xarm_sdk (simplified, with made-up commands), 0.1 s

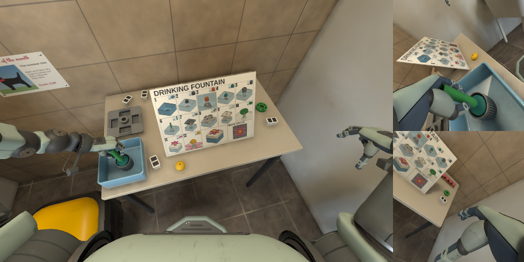R 341 -445 260, 0 0 -100, 100 0 0, 81, tips 13 -11 103, 20 89 104, 5 90 105, -8 34 56. L 396 305 109, 0 -4 -100, -50 87 -3, 12, tips 14 -27 104, 20 -53 105, 5 -50 104, -8 -36 47. Base. Head 0 57. Camera 123 0 700, 54 0 -84, 0 -100 0
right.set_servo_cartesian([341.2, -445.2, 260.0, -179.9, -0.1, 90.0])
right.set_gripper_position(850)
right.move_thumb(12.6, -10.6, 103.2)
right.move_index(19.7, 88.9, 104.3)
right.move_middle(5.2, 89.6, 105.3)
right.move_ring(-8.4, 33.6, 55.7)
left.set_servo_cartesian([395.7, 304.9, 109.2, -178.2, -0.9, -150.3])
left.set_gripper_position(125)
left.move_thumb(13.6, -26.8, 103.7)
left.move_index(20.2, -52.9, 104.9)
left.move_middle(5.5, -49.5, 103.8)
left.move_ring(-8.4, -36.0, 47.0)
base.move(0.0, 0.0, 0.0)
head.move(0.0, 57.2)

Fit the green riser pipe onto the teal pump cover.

right.set_servo_cartesian([341.3, -444.9, 260.0, -179.9, -0.1, 90.0])
right.move_thumb(12.5, -10.3, 103.3)
right.move_index(19.3, 89.0, 104.3)
right.move_middle(4.8, 89.6, 105.3)
right.move_ring(-8.5, 33.9, 55.5)
left.set_servo_cartesian([395.7, 305.1, 106.6, -178.3, -1.0, -150.3])
left.set_gripper_position(0)
left.move_thumb(16.2, -37.1, 100.6)
left.move_index(18.4, -43.1, 101.3)
left.move_middle(5.4, -47.6, 103.0)
left.move_ring(-8.3, -36.1, 46.9)
head.move(-0.2, 57.1)
